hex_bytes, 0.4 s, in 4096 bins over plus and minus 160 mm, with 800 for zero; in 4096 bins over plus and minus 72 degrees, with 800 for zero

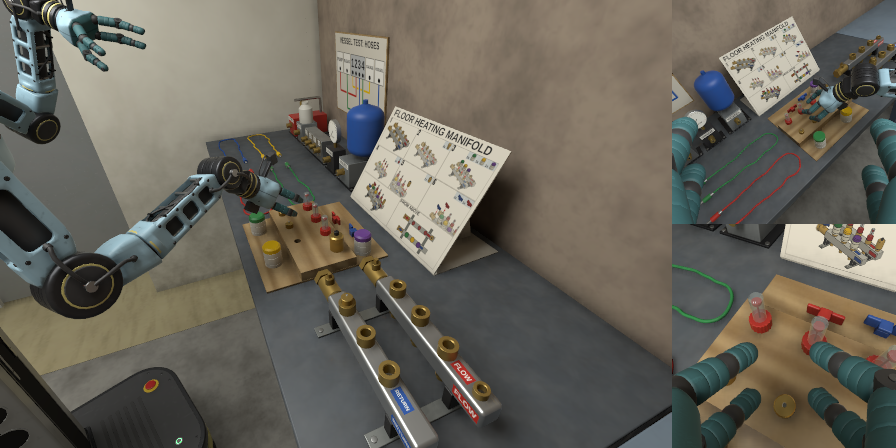R -136 421 765, 49 65 58, 76 0 -65, 34, tips 19 -25 131, 19 25 131, -19 25 131, -19 -25 131. L -502 65 890, 89 44 -16, -28 24 -93, 112, tips 19 66 131, 19 -66 131, -19 -66 131, -19 66 131. Base. Camera 514, -2 54 84, 100 4 0

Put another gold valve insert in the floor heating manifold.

7078008E88077F6809B0E800800800800800800800800800800800800800800800800800800000800800800800800800800800800800800800800800800
